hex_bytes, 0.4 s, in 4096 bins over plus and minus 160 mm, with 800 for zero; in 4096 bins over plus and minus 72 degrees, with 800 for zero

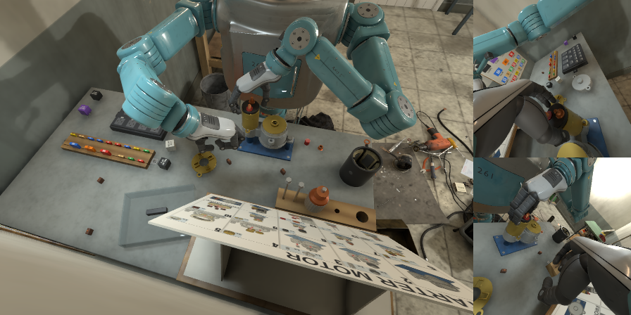R -54 475 313, 0 100 0, 99 0 15, 19, tips 17 23 107, 17 70 108, 6 44 74. L 23 487 470, 0 100 1, 97 -1 23, 61, tips 15 -9 124, 24 -84 126, 6 -85 125. Base. Camera 668, -3 85 52, 100 4 0

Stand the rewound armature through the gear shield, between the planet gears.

800800800800800800CCF80080080080080080080080080054390653E80A7F57B08368017A380080085E8007FA86C801800800800
